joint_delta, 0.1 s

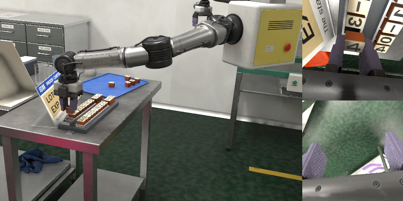R joints 102 27 -89 88 100 -96 62, 561 -108 301, 0 0 -100, 0 -100 0, 94. L joints 110 112 -116 58 88 -80 81, 115 863 81, 0 0 -100, -74 -67 0, 26. Torso joints 337. Base. Camera -1077 1242 572, 80 -50 -35, -51 -86 5

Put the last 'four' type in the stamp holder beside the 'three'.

L504495489485504507491496 B500500500
